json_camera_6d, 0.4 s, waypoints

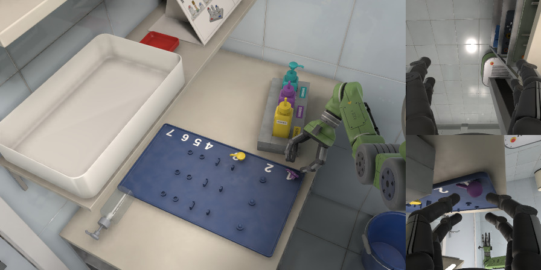R 297 89 1167, -53 82 21, 65 56 -52, 39, tips 19 -28 146, 18 27 146, -18 28 146, -18 -28 147. L -202 455 721, 7 64 77, 51 -68 52, 126, tips 18 74 147, 18 -74 147, -18 -74 147, -18 74 147. Base. Camera 1873, -7 -64 -77
{"right": {"position": [0.297, 0.089, 1.167], "rotation": [0.546, 0.142, 0.826, 0.646, 0.556, -0.523], "gripper": 0.039, "thumb": [0.019, -0.028, 0.146], "index": [0.018, 0.027, 0.146], "middle": [-0.018, 0.028, 0.146], "ring": [-0.018, -0.028, 0.147]}, "left": {"position": [-0.202, 0.455, 0.721], "rotation": [-0.859, -0.354, 0.369, 0.507, -0.685, 0.523], "gripper": 0.126, "thumb": [0.018, 0.074, 0.147], "index": [0.018, -0.074, 0.147], "middle": [-0.018, -0.074, 0.147], "ring": [-0.018, 0.074, 0.147]}, "base": [0.000, 0.000, 0.000]}

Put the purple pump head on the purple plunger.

{"right": {"position": [0.284, 0.116, 1.172], "rotation": [0.458, 0.190, 0.869, 0.673, 0.565, -0.478], "gripper": 0.039, "thumb": [0.019, -0.028, 0.147], "index": [0.018, 0.028, 0.146], "middle": [-0.018, 0.028, 0.146], "ring": [-0.018, -0.028, 0.147]}, "left": {"position": [-0.203, 0.455, 0.721], "rotation": [-0.859, -0.355, 0.369, 0.507, -0.685, 0.523], "gripper": 0.126, "thumb": [0.018, 0.074, 0.147], "index": [0.018, -0.074, 0.147], "middle": [-0.018, -0.074, 0.147], "ring": [-0.018, 0.074, 0.147]}, "base": [0.000, 0.000, 0.000]}
